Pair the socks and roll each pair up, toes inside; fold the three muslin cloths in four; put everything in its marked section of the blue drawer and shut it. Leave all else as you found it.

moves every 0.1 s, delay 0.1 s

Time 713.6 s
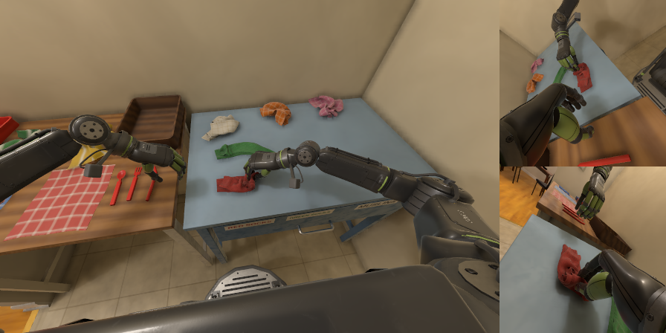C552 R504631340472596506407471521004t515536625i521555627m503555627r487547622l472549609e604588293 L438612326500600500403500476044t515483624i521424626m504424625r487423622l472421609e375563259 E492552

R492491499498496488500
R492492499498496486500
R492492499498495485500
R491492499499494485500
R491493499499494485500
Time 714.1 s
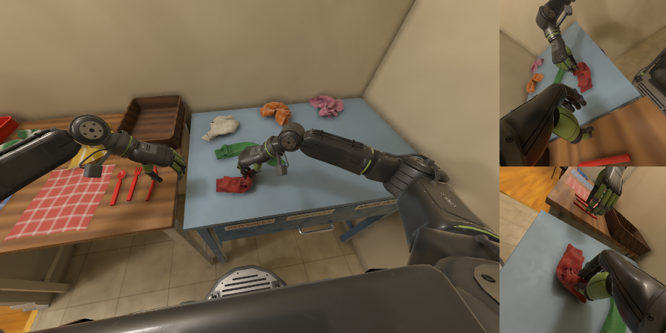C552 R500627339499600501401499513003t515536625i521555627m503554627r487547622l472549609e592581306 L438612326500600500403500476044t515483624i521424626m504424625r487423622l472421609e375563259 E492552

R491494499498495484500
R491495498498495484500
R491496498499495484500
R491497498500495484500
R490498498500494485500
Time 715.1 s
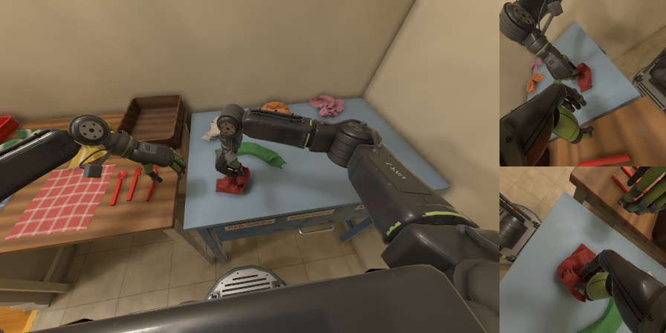C552 R491625338552585503415552495003t515536625i521554627m503553626r487547622l472549609e560571319 L438612326500600500403500476044t515483624i521424626m504424625r487423622l472421609e376563259 E492552

R492504497501496487500t506547473i497471486m502484492
R492505497501496489500
R493505497501497491500
R495504497501498492500i496471485
R497503498501498495500t505548472
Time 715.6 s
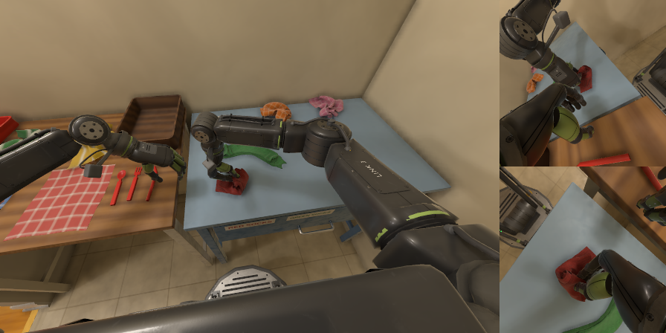C552 R487628337570571509429570490003t517535625i522553626m506553626r487547622l472549609e542569319 L438612326500600500403500476044t515483624i521424626m504424625r487423622l472421609e376563259 E492552

R499501499501499497500
R500500499
hold
R501499499500499500500
hold
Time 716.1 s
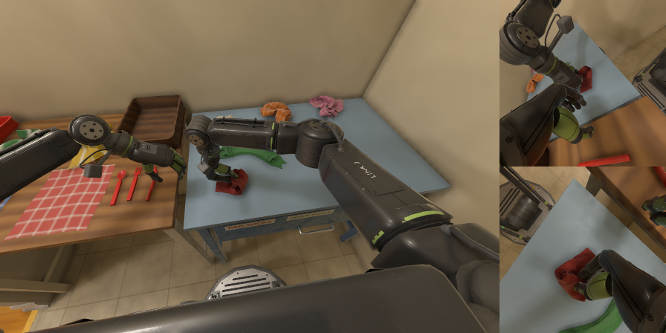C552 R487628337572569510432572490003t517535625i522553626m507553626r487547622l472549609e540569318 L438612326500600500403500476044t515483624i521424626m504424625r487423622l472421609e376563259 E492552

hold
hold
hold
R502499499
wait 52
Rt505548473
R501499499499500504500t504542478i497477489m498488493r500503500l499503501e506499501
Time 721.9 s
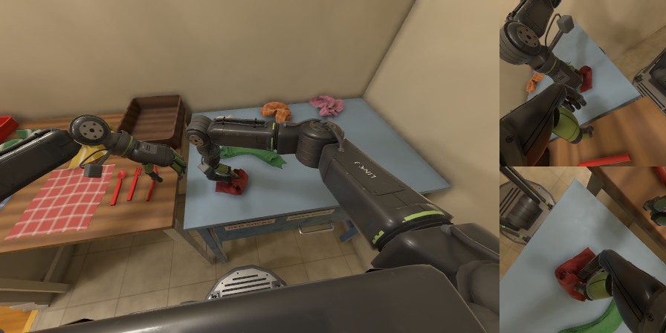C552 R487628337571569511432572490003t517535625i522553626m507553626r487547622l472549609e540569318 L438612326500600500403500476044t515483624i521424626m504424625r487423622l472421609e376563259 E492552

R501499499499500508500t500518493i498496497m498503498r500512501l498512502e510499503
R501499499499500509500t499492498i499516499m499516499r500522502l499523501
R500499499499500508500t499483499i500520499m501521500r500520500l501521500
R499499499498500508500t500479499i500520498m501518499r501513499
R499498499498500509500t500486500i500512499r500509498l502508499
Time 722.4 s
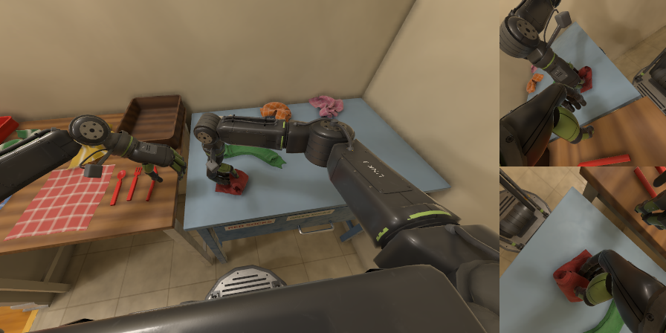C552 R486629337562578509423562488029t515526624i521569626m504570626r487568623l471571610e546569319 L438612326500600500403500476044t515483624i521424626m504424625r487423622l472421609e376563259 E492552

R499498499499500509500t500496500i500503500m500503500l501505499
R500499499499501508500r500504500
R500499498499501508500m499499500
R499498499499500509500i500499500
R499498499499500509500m500499500
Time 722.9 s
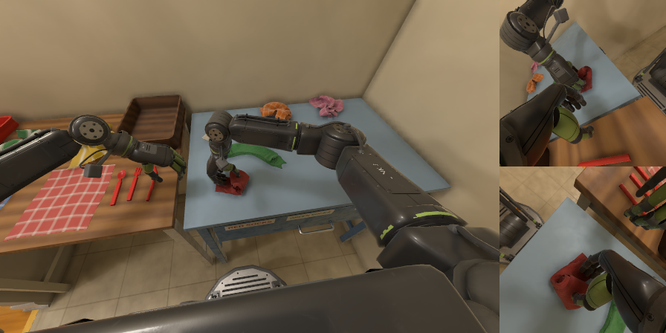C552 R484629337547588507413547487043t515518624i521576625m504576625r488576622l472578609e554572319 L438612326500600500403500476044t515483624i521424626m504424625r487423622l472421609e376563259 E492552

R500498499498500508500t500501500
R501497499498500508500
R501496499499500508500
R501497499500500505500
R501499499
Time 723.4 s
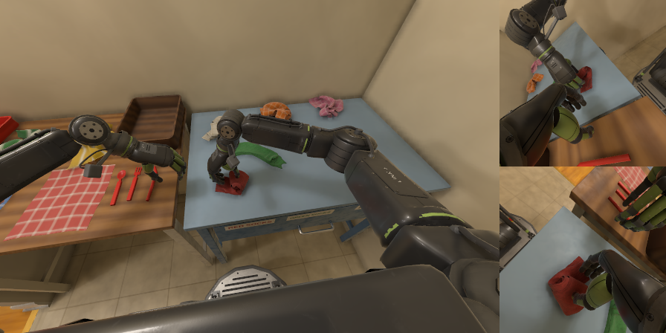C552 R484628336535594505407535486042t515518624i521575625m504575625r488576622l472578609e560575318 L438612326500600500403500476044t515483624i521424626m504424625r487423622l472421609e376563259 E492552

hold
hold
R502497500500500501500 L500499499
R502496500500501503500 L498498499
R502494499499501505500 L496498498
R503492499499501506500 L494498498
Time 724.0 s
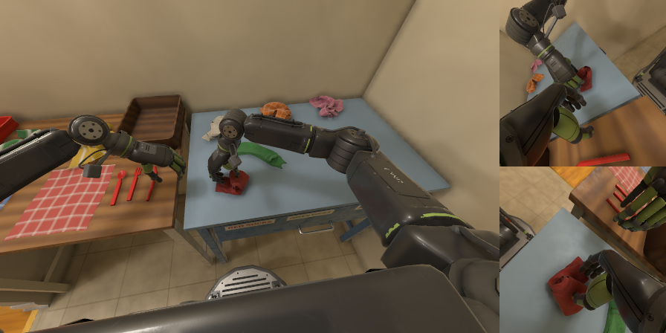C552 R484627337531595504406532487042t515519624i521575625m504575625r488576622l472578609e563575318 L437612325500600500403500476044t515483624i521424626m504424625r487423622l472421609e375563258 E492552

R505490500499501509500 L491498498
R507490500499502511500 L489497498
R509490500498502513500 L487497497
R511490500498502515500 L487497497
R514492501498502516500 L487497497e497496494
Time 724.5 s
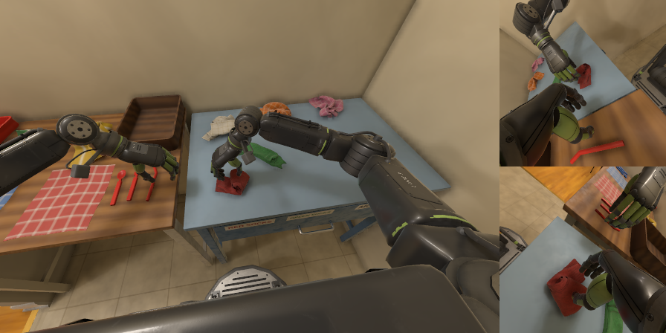C552 R486623337512599501401512489042t515519624i521575625m504575625r488576622l472578609e575579314 L431611324500600500403500476044t515483624i521424626m504424625r487423622l472421609e374562255 E492552

R516493501498502516500 L487497497e497495494
R518494501499502516500 L487496497
R518495501499502516500 L487497497
R516496502499502515500e525509483 L489497498
R514497502499501513500 L491497498
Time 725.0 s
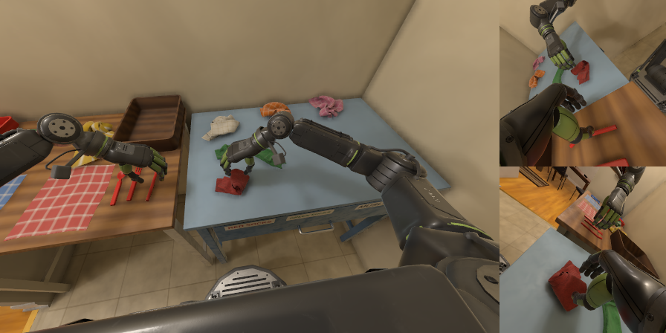C552 R493620338482598499402482493042t515519624i521575625m504575625r488576622l472578609e591585305 L423610323500600500403500476044t515483624i521424626m504424625r487423622l472421609e372561251 E492552

R512498501499501510500 L493497498
R509498500499501508500 L494498498
R506498499499500506500 L496499499
R505499499499500504500 L498499499
R503499500
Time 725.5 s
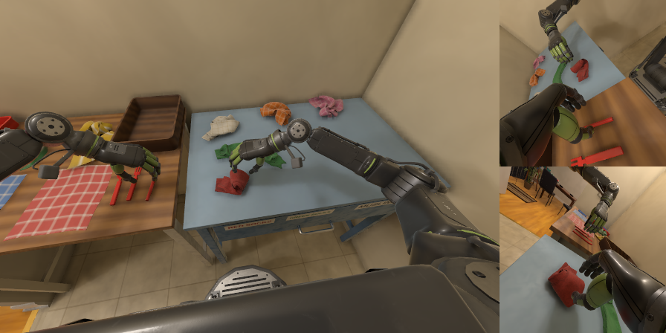C552 R497619338467594498406467494042t515519624i521575625m504575625r488576622l472578609e596587300 L419609323500600500403500476044t515483624i521424626m504424625r487423622l472421609e372560250 E492552

hold
hold
hold
R501501498500501500500
R502503498500503501500
R502505498501506501500
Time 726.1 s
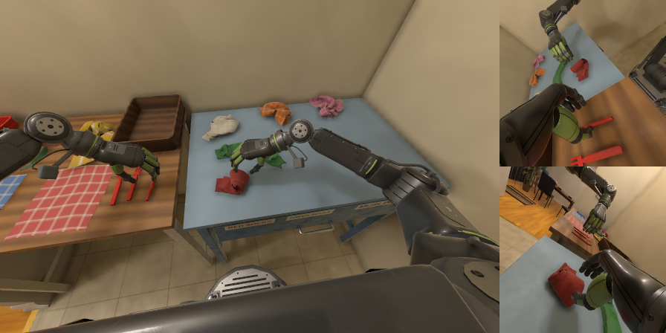C552 R497619338466594498406466495042t515519624i521575625m504575625r488576622l472578609e596588300 L419609323500600500403500476044t515483624i521424626m504424625r487423622l472421609e372560250 E492552

R502507497501508501500
R503510497500508502500
R503512497500508502500
R502513497500507501500
R501512498500505501500
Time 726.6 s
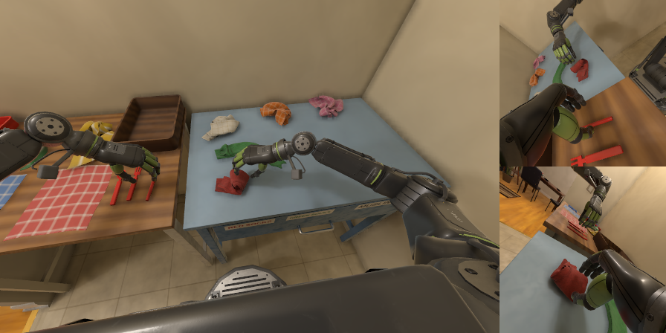C552 R498624338463593503407463507042t515519624i521575625m504575625r488576622l472578609e600590295 L419609323500600500403500476044t515483624i521424626m504424625r487423622l472421609e372560250 E492552

R500511499501503501500
R500510499
R499509500
R498507500
R498505499
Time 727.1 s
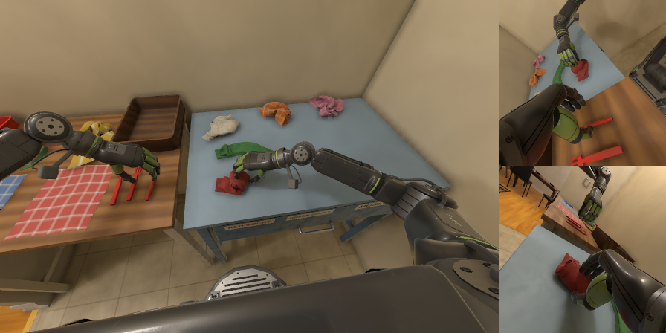C552 R498631338463593505408462512042t515519624i521575625m504575625r488576622l472578609e600593293 L419609323500600500403500476044t515483624i521424626m504424625r487423622l472421609e372560250 E492552

R498504499
R499502500
R500501500
hold
R500499499
